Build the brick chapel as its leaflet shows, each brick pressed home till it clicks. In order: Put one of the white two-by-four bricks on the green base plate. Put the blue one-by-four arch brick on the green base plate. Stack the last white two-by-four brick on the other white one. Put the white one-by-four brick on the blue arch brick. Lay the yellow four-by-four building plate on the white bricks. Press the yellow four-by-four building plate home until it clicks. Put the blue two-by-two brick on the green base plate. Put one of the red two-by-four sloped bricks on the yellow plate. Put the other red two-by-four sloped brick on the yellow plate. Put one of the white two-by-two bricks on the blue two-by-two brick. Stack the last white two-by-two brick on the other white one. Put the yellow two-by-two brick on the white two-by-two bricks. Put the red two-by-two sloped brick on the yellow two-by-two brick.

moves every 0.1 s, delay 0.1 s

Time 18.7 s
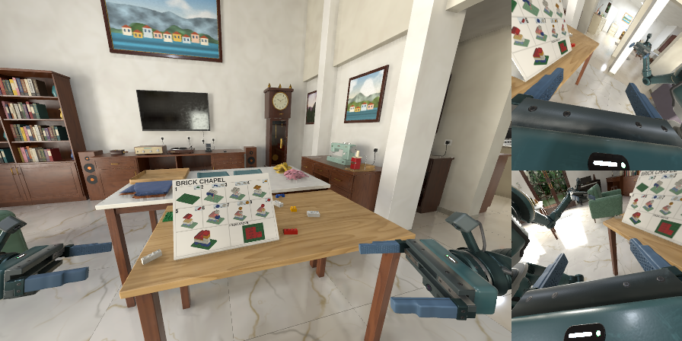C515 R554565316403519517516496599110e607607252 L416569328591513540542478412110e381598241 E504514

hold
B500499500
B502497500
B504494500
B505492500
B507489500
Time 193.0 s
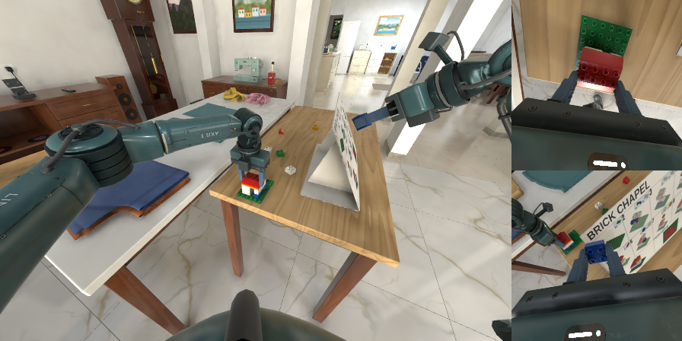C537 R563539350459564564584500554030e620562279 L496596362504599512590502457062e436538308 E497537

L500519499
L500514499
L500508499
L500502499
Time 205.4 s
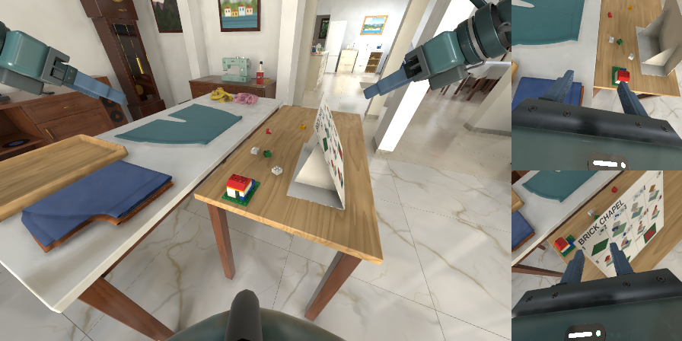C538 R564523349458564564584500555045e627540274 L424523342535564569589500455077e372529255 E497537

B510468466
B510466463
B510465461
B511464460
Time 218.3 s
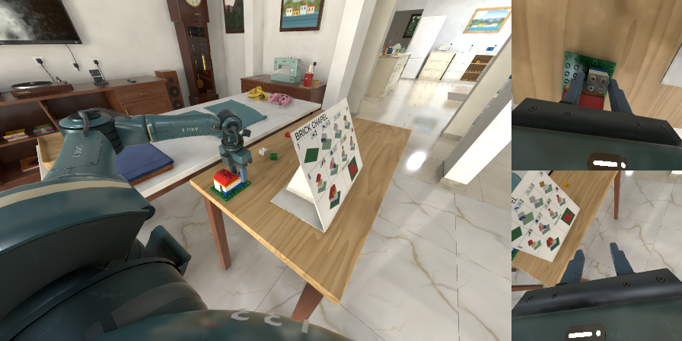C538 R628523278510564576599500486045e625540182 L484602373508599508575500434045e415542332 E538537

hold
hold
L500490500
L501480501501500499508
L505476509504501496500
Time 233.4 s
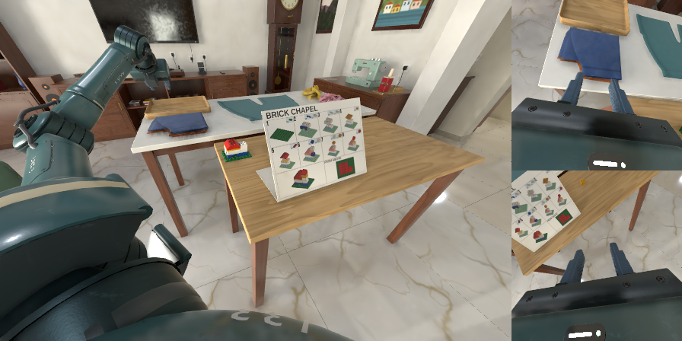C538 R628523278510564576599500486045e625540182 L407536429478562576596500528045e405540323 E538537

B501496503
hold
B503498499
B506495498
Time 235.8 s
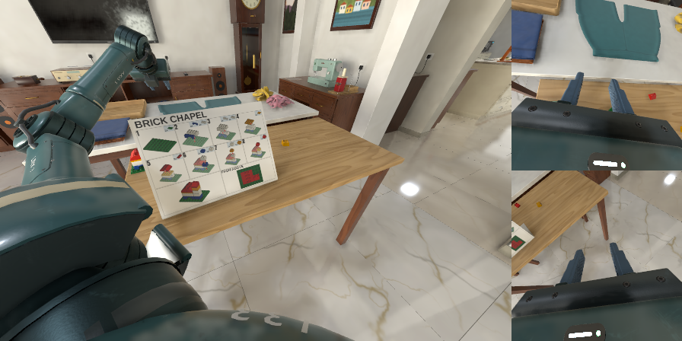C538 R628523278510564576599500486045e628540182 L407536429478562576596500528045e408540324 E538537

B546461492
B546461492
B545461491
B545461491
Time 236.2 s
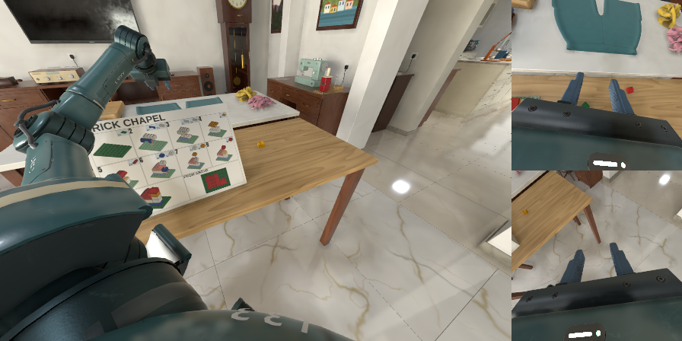C538 R628523278510564576599500486045e628540182 L407536429478562576596500528045e409540325 E538537

B544462492
B543464493
B541466493
B540467492
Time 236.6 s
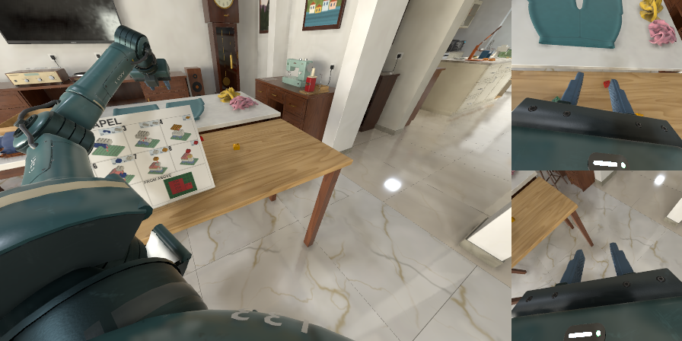C538 R628523278510564576599500486045e627540182 L407536429478562576596500528045e408540325 E538537

B538468493
B536469493
B533471494
B531474494
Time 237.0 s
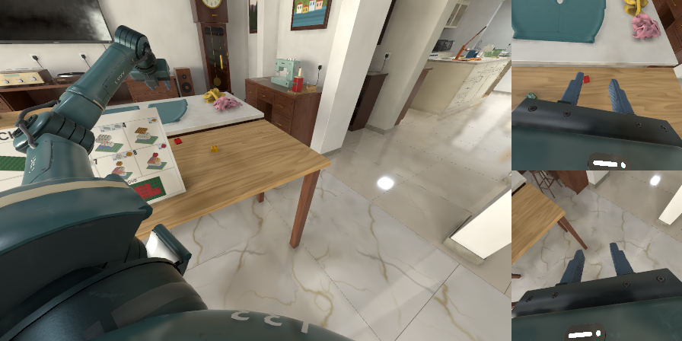C538 R628523278510564576599500486045e627540182 L407536429478562576596500528045e407540324 E538537

B529476495
B526478495
B523480496
B520483496
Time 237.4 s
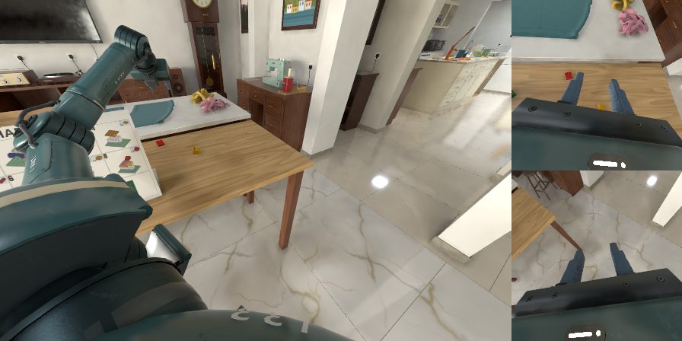C538 R628523278510564576599500486045e626540182 L407536429478562576596500528045e406540324 E538537

B517486497
B514488497
B511491498
B508494499
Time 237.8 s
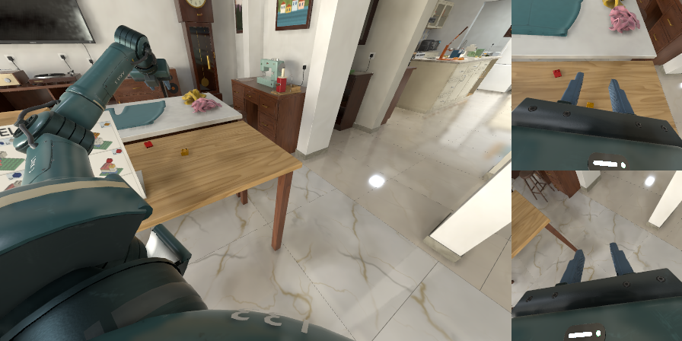C538 R628523278510564576599500486045e625540182 L407536429478562576596500528045e405540324 E538537

B505496499
hold
hold
hold
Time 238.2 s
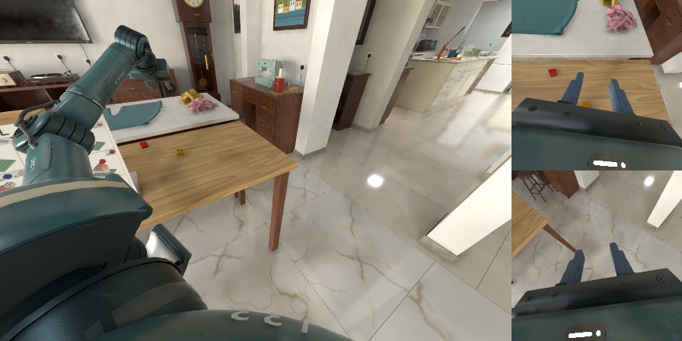C538 R628523278510564576599500486045e625540182 L407536429478562576596500528045e405540324 E538537

hold
hold
E505500
E525500
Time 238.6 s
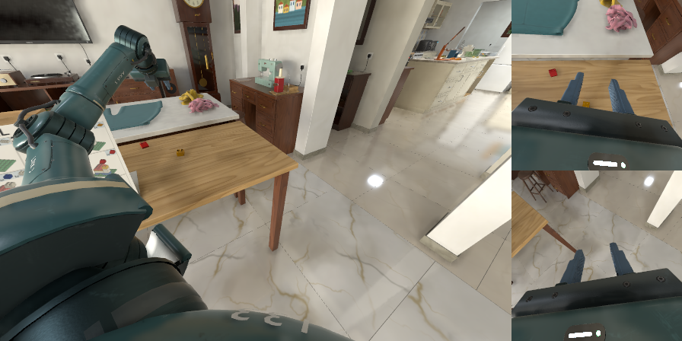C538 R628523278511564576599500486045e625540181 L408536429479562576596500527045e405540324 E538537

E555500
E585500
E599500
E592500
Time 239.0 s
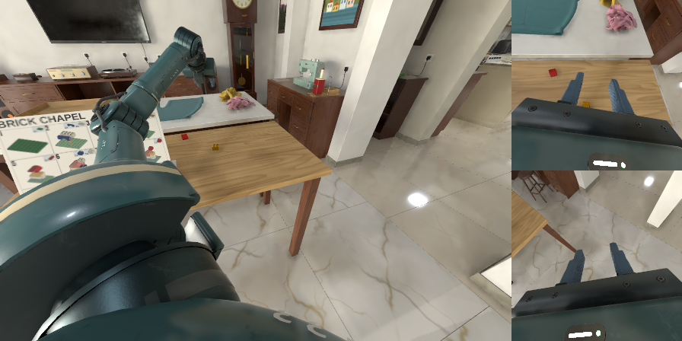C538 R637523237533564569590500457045e605540146 L472536448502562579600500497045e438540348 E556537

E565500
hold
hold
hold
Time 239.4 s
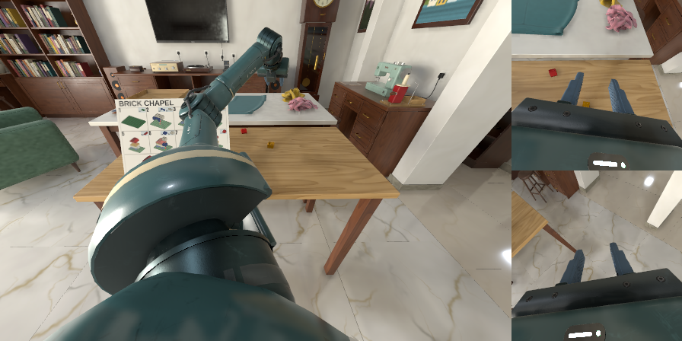C538 R635523207547564560578500438045e584540125 L521536449519562576597500475045e466540359 E569537

hold
hold
hold
L500508500500500500508
L500519499
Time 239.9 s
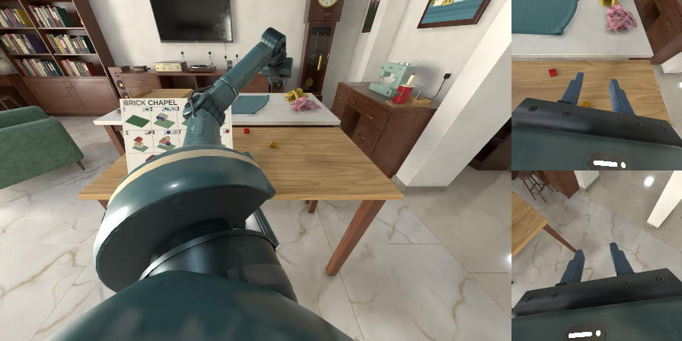C538 R635523206548564560578500438045e584540125 L522538448520562576597500475048e466540359 E569537

L500530499
L500539498
L499545497
L498548497
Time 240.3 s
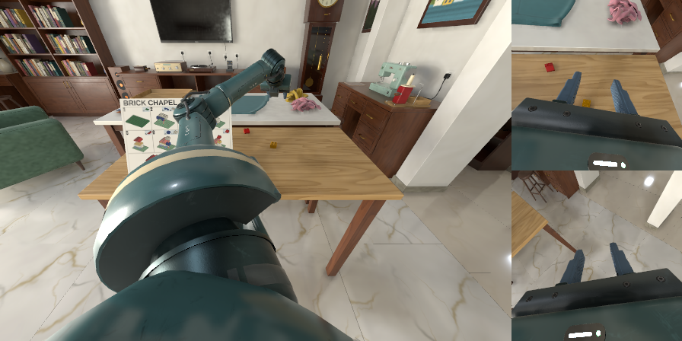C538 R635523206548564560578500438045e584540125 L522554448520562576597500475053e459542357 E569537

L497550497499500500500
L497549497
L497549497
L498549497
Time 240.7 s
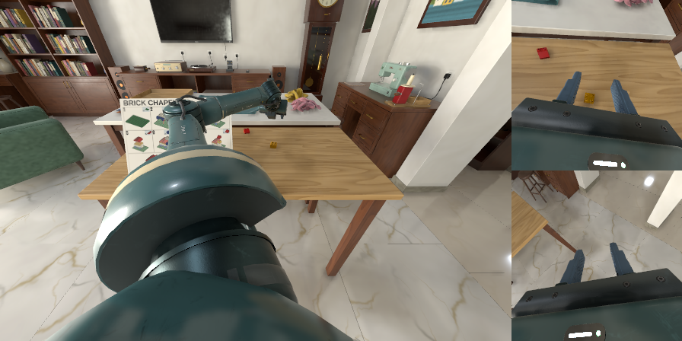C538 R635523206548564560578500438045e584540125 L521576446520562576597500475053e455542355 E569537

L498545498
L499542498
L500532499
L500521499
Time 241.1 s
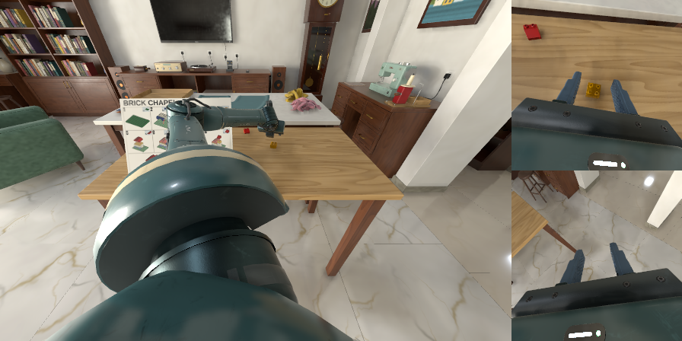C538 R635523206548564560578500438045e584540125 L521593446520562576597500475053e456543356 E569537

L500511499500501500500
hold
hold
hold
L502505503
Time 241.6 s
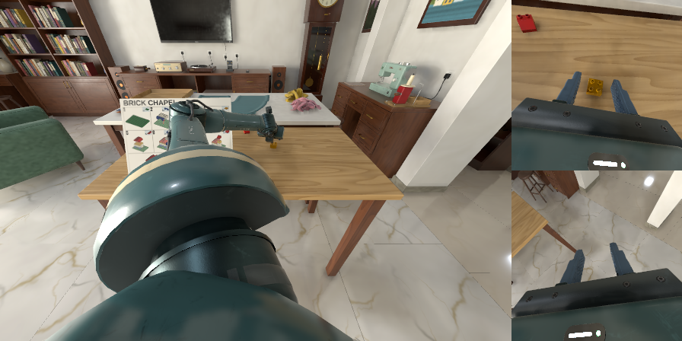C538 R635523206548564560578500438045e584540125 L521596446520562576597500474053e456543356 E569537

L503511505
L503516505
L503518505500499500500
L502518503
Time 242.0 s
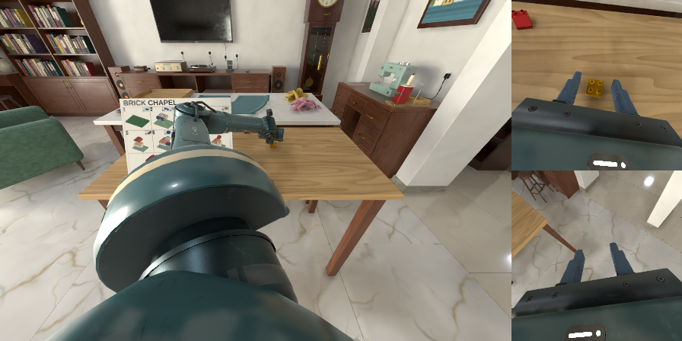C538 R635523206548564560578500438045e584540125 L522602448520562576597500475053e460545357 E569537

L500514501
L499508500
hold
hold
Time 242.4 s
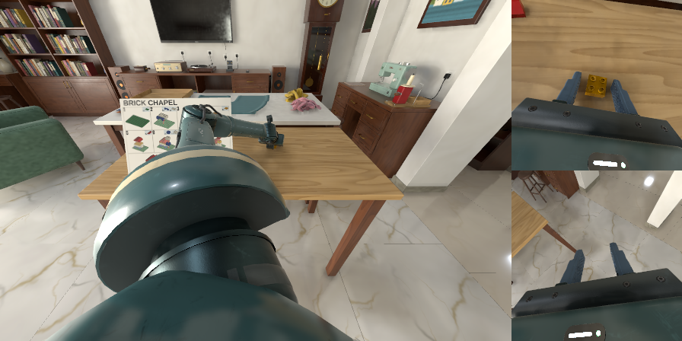C538 R635523206548564560578500438045e584540125 L523607448520562576597500475053e462546358 E569537

L500500500500500500465
hold
hold
hold
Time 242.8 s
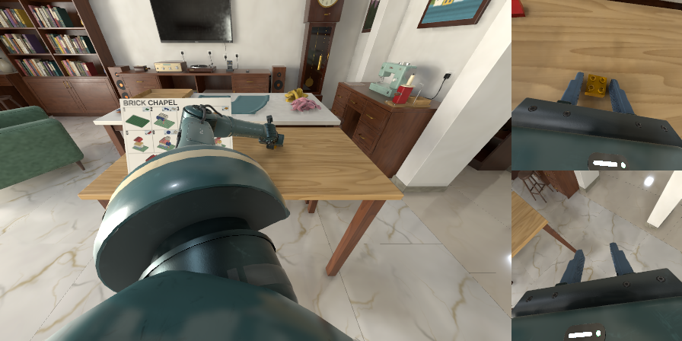C538 R635523206548564560578500438045e584540125 L523607448520562576597500475036e462546358 E569537

hold
hold
hold
hold
L500491500
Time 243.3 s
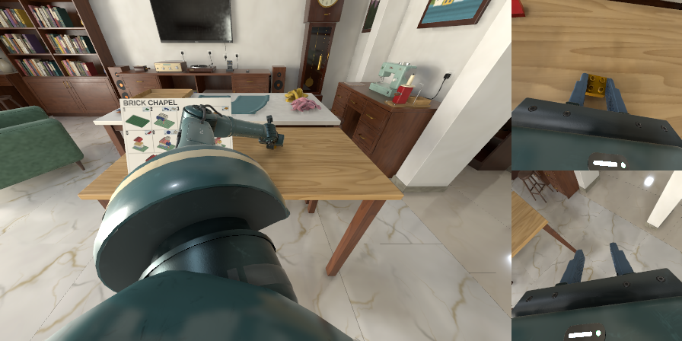C538 R635523206548564560578500438045e584540125 L523607448520562576597500475030e462546358 E569537

L501480499500501500500
L503467496500505500500
L506460492500509500500
L511457483500512500500
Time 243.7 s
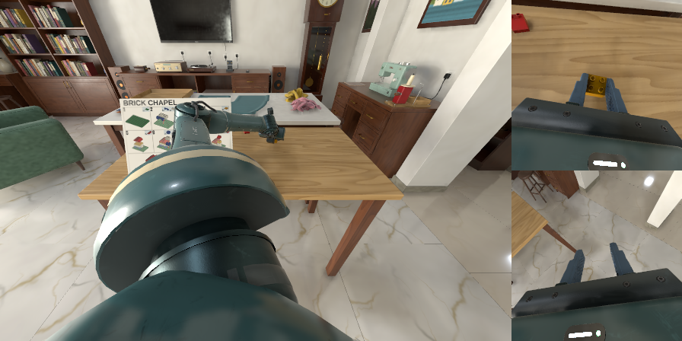C538 R635523206548564560578500438045e584540125 L524593446525562574595500468030e457543356 E569537

L516459474500515500500e480495492
L519463468500516500500e481498493
L520467464499516500500e484499492
L521469460499517500500
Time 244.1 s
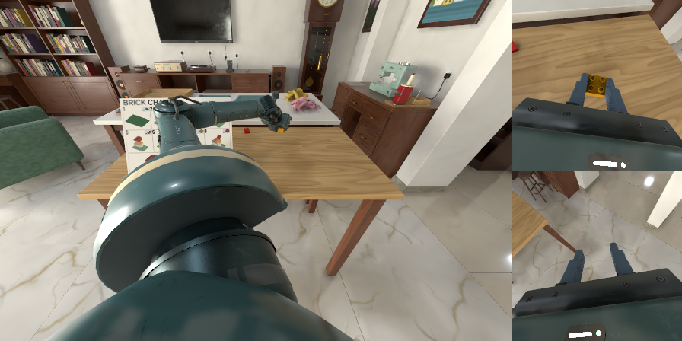C538 R635523206548564560578500438045e584540125 L532577433541562567585500447030e448541352 E569537

L520471458499517500500
L519472458500518500500
L518473458500518500500
L518473456499518500500
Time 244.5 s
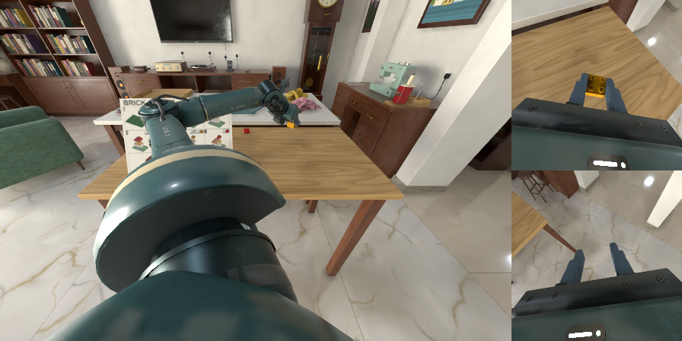C538 R635523206548564560578500438045e584540125 L540564414557562553568501426030e443540349 E569537

L517474455499518501500
L517474454499518501500
L517474455499517500500e504504503
L517474456499517500500
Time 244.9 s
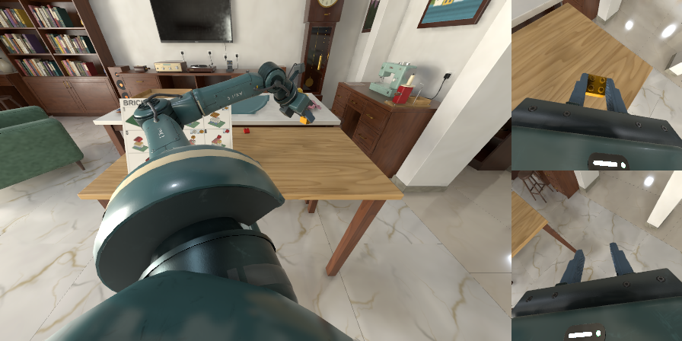C538 R635523206548564560578500438045e584540125 L548552394569563536546501411030e443541349 E569537

L516474456499517501500
L515473455499516501500
L515473456499516500500
L515474459500516500500
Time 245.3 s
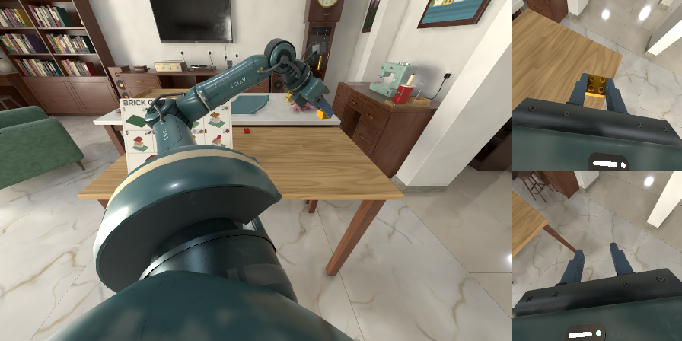C538 R635523206548564560578500438045e584540125 L555540374575564517522500402030e449541353 E569537

L513477464500514500500
L509484474499512500500
L504492486499509500500
L502497495
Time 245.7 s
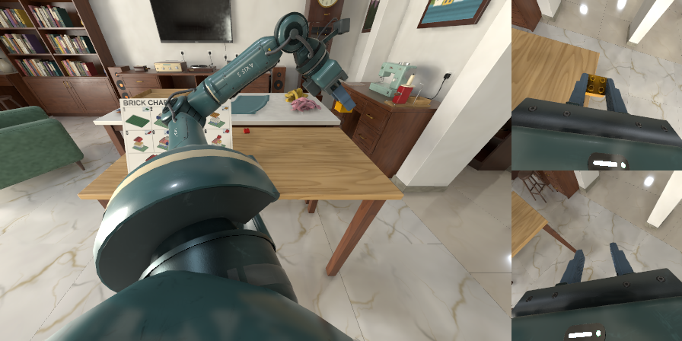C538 R635523206548564560578500438045e584540125 L558533362577564503503500400030e455540355 E569537

L501499498500501500500
L500500500
hold
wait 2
B499501500
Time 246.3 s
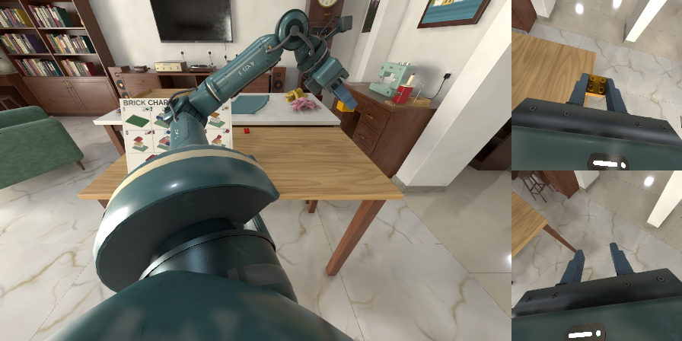C538 R635523206548564560578500438045e584540125 L559532362577564502502500400030e456540356 E569537

B496503500
B492506501
B488508501
B484511501
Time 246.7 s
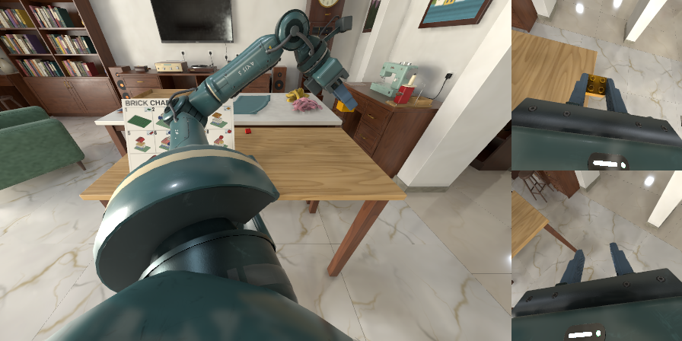C538 R635523206548564560578500438045e584540125 L559533362576564502503500400030e456540356 E569537

B480514501
B476517502
B473520502
B470522503
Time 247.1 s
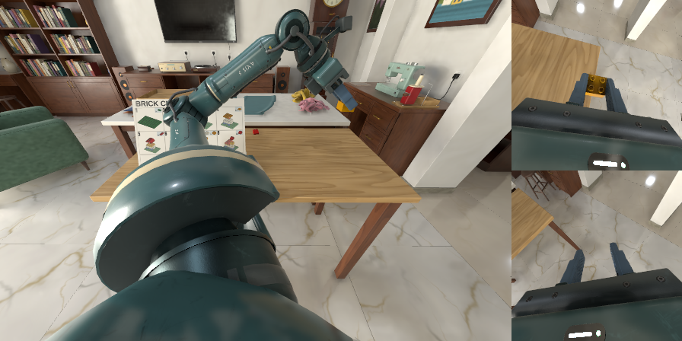C538 R635523206548564560578500438045e584540125 L559532362576564502503500400030e456540356 E569537

B466524503
B463527503
B460529503
B457531503
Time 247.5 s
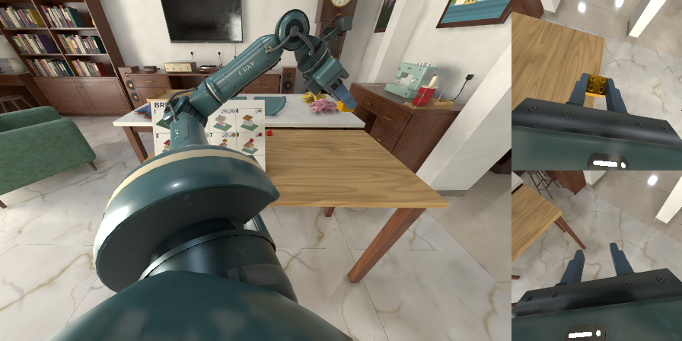C538 R635523206548564560578500438045e584540125 L559533362576564502503500400030e456540356 E569537

B455532503
B453534504
B452535504
B450536504
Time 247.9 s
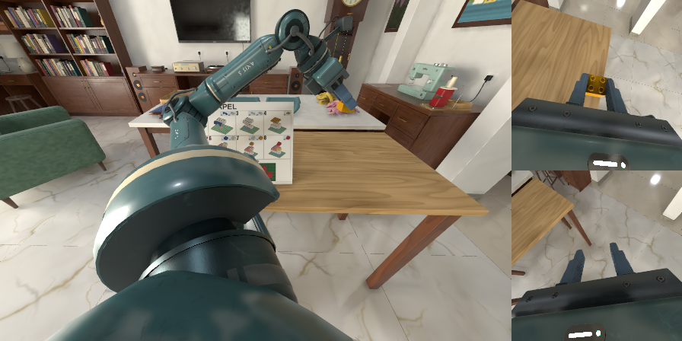C538 R635523206548564560578500438045e584540125 L559532362577564502503500400030e456540356 E569537

B449536504
B447538504
B447538504
B446538504
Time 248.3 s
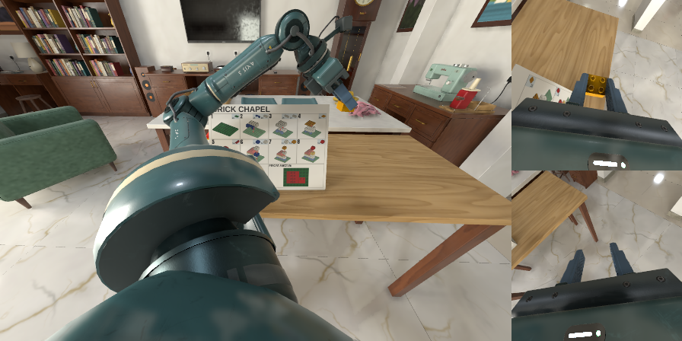C538 R635523206548564560578500438045e584540125 L559532362577564502503500400030e456540356 E569537

B446538504
B446539504
B447539504
B448538504
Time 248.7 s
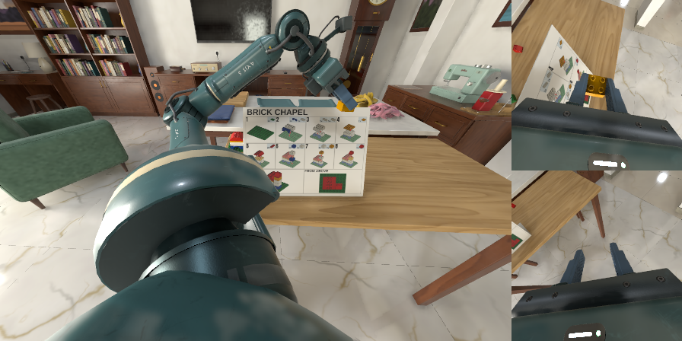C538 R635523206548564560578500438045e584540125 L559532362577564502503500400030e456540356 E569537

B449536504
B450535504
B452534504
B454533504
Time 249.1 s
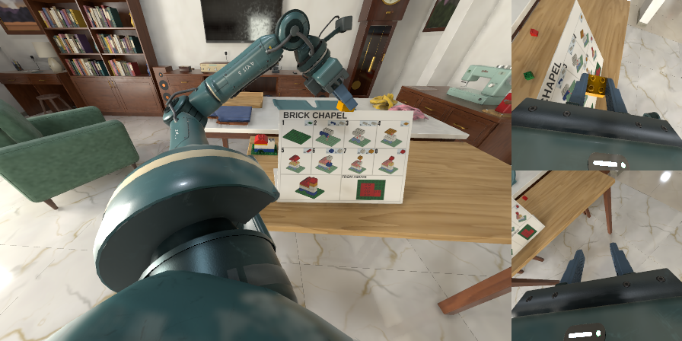C538 R635523206548564560578500438045e584540125 L559532362577564502503500400030e456540356 E569537

B456532503
B459530503
B462527503
B465525503
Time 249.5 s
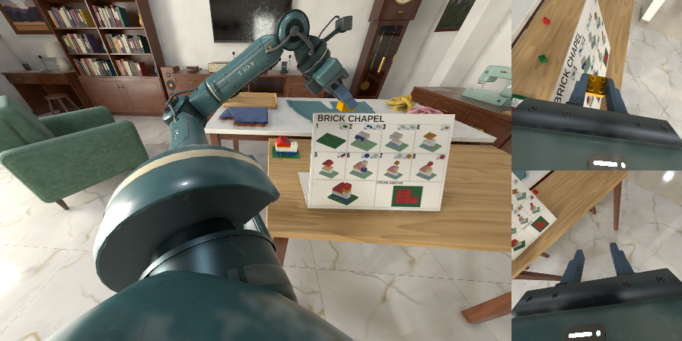C538 R635523206548564560578500438045e584540125 L559532362577564502503500400030e456540355 E569537

B468523502
B472520502
B475518502
B479515502
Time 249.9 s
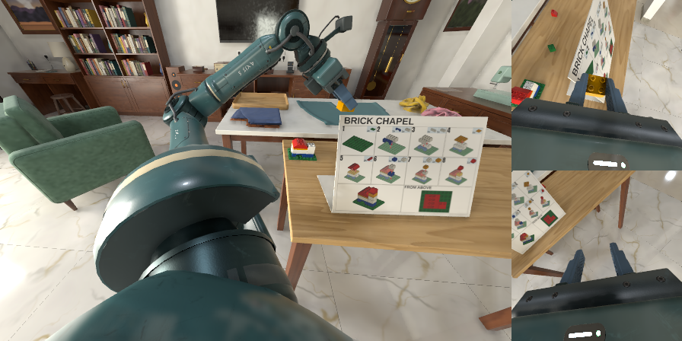C538 R635523206548564560578500438045e584540125 L559532362577564502503500400030e456540356 E569537

B482513501
B486510501
B490507501
B495504501
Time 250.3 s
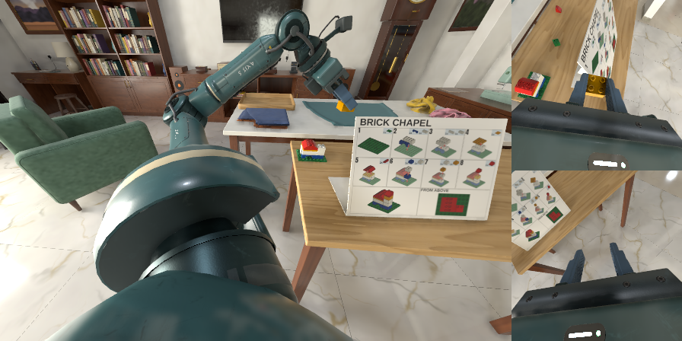C538 R635523206548564560578500438045e584540125 L559532362577564502503500400030e456540356 E569537

hold
B500502498
B499505496
B498509494
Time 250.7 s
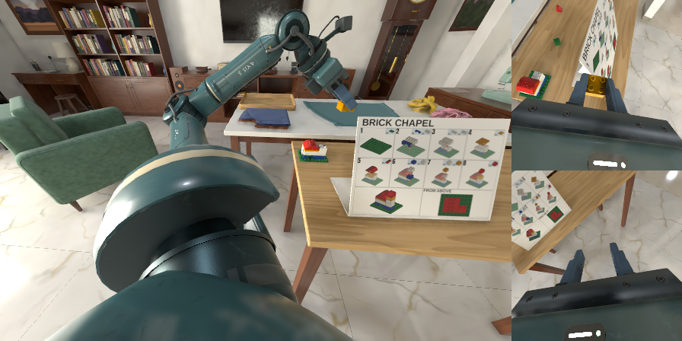C538 R635523206548564560578500438045e584540125 L559532362576564502503500400030e456540356 E569537

B497513493
B496517491
B496519489
B496522487
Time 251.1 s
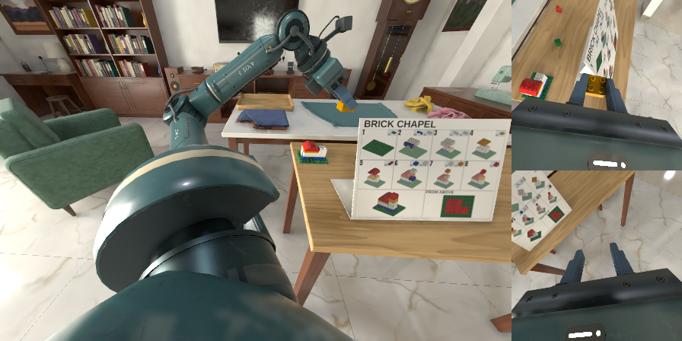C538 R635523206548564560578500438045e584540125 L559532362577564502503500400030e456540356 E569537

B495525485
B494528484
B494530483
B494532481
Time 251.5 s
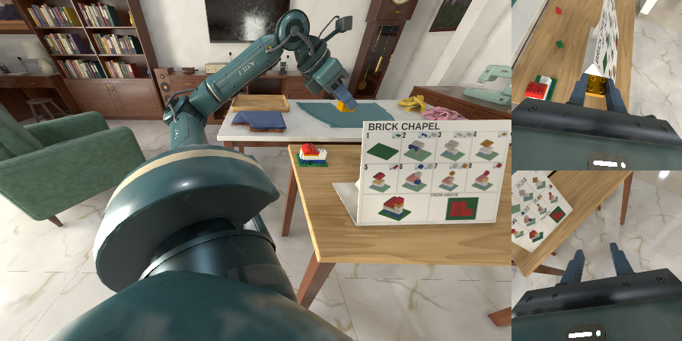C538 R635523206548564560578500438045e584540125 L559532362577564502503500400030e456540356 E569537

B494533480
B494535479
B493536479
B493537478
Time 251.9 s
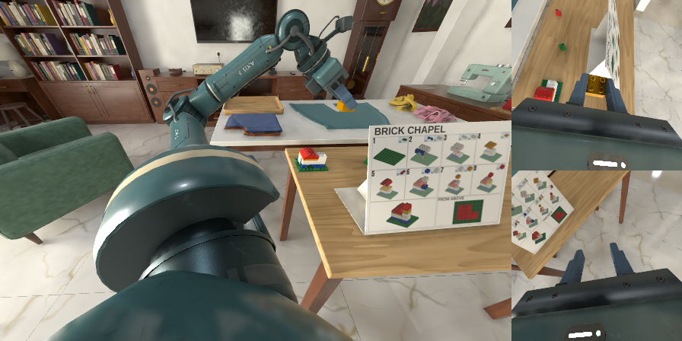C538 R635523206548564560578500438045e584540125 L559532362576564502503500400030e456540356 E569537

B493538477
B493539477
B493539477
B493538478
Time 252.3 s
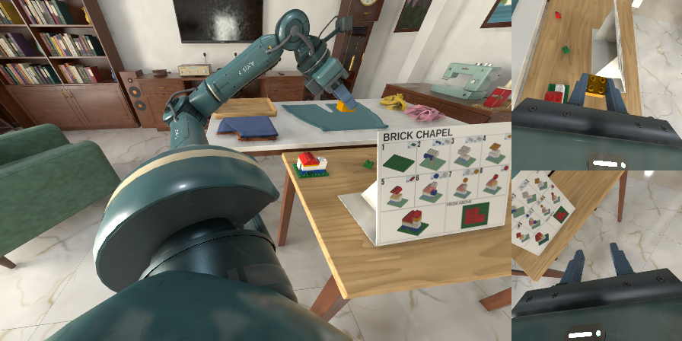C538 R635523206548564560578500438045e584540125 L559532362577564502503500400030e456540356 E569537

B493537478
B493536478
B493534479
B494534480
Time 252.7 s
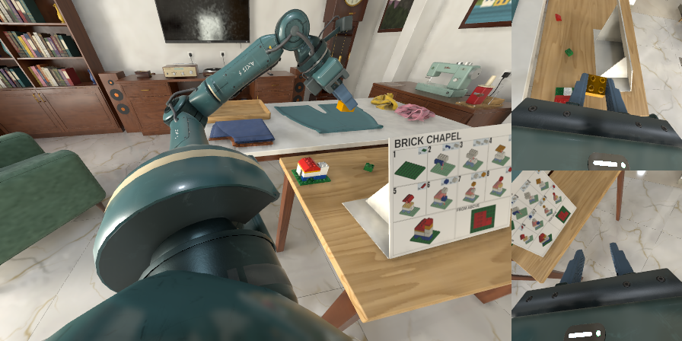C538 R635523206548564560578500438045e584540125 L559532362577564502503500400030e456540356 E569537

B494531482
B494529483
B495527484
B496524485
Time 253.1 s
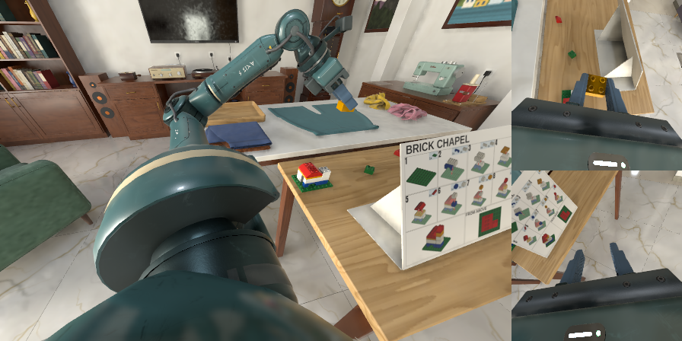C538 R635523206548564560578500438045e584540125 L559532362577564502503500400030e456540356 E569537

B496521487
B496518490
B497516491
B498512493
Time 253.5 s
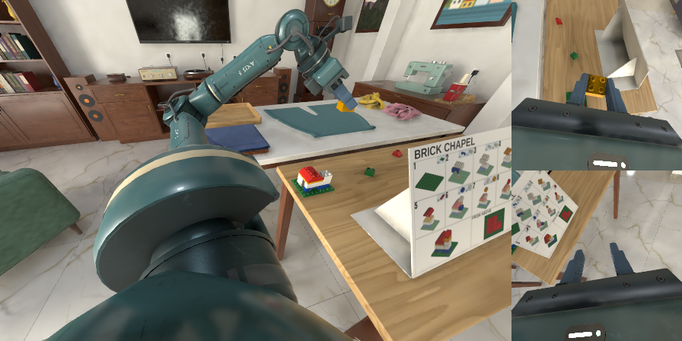C538 R635523206548564560578500438045e584540125 L559532362577564502503500400030e456540356 E569537

B498508495
B499505497
hold
hold
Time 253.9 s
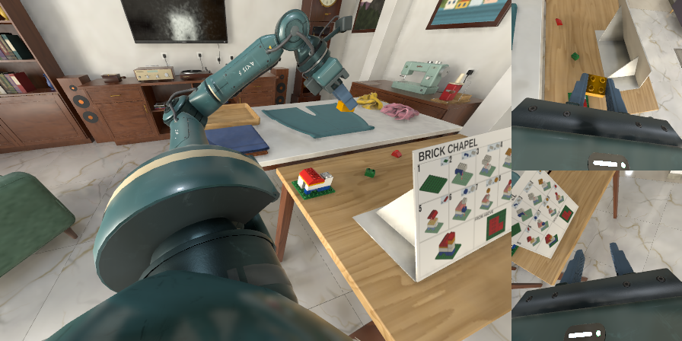C538 R635523206548564560578500438045e584540125 L559532362577564502503500400030e456540355 E569537

hold
hold
hold
L501507501500498500500
L503516503500495500500
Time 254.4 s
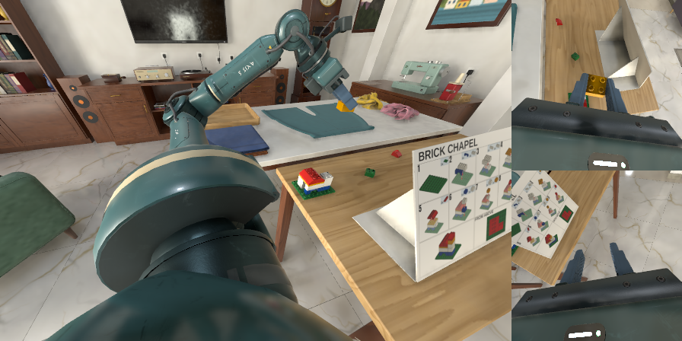C538 R635523206548564560578500438045e584540125 L559533362577564502503500400030e455540355 E569537

L505530505500494499500
L507541506500493499500
L507548507500492499500
L507551507500491499500
